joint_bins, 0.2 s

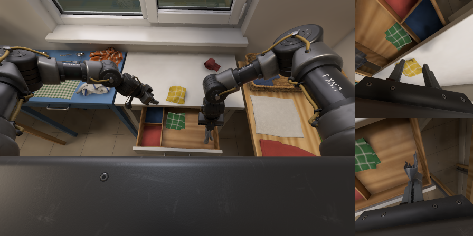R joints 80 13 -126 106 -62 -16 9, 386 -163 852, -5 -12 -99, -11 -99 13, 3. L joints 75 31 -111 96 -33 -17 88, 541 126 886, 26 -40 -88, 83 55 0, 46. Torso joints 863. Base. Head 0 64. Camera 112 1 1537, 44 0 -90, 0 -100 0

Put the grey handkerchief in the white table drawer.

124 127 127 126 128 125 116 8 128 128 128 128 128 128 128 107 128 128 128 128 128 128
